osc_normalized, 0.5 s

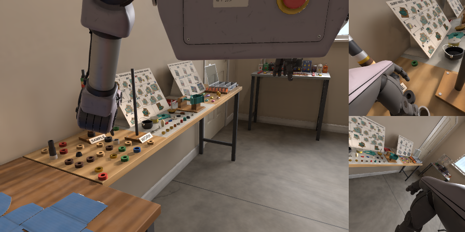R 465 -290 305, 0 0 -100, 100 0 0, 96, tips 15 -12 123, 26 105 124, 5 106 125, -16 106 122, -40 102 103. L 584 424 52, 11 -22 -97, -86 -51 2, 38, tips 15 -10 124, 24 -82 126, 5 -44 75, -11 -40 66, -27 -38 59. Base. Camera -470 116 445, 95 1 -30, 0 -100 -2

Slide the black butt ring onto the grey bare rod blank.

[0.000, 0.000, 0.000, 0.000, 0.000, 0.000, -1.00, 0.000, 0.000, 0.000, 0.000, 0.000, 0.000, 0.000, 0.000, 0.000, 0.000, 0.000, 0.000, 0.000, 0.000, 0.000, -0.035, 0.075, -0.045, -0.024, -0.011, 0.008, 0.21, 0.000, 0.000, 0.000, 0.000, 0.000, 0.000, 0.000, 0.000, 0.000, 0.000, 0.000, 0.000, 0.000, 0.000, 0.000, 0.000, 0.000, 0.000]
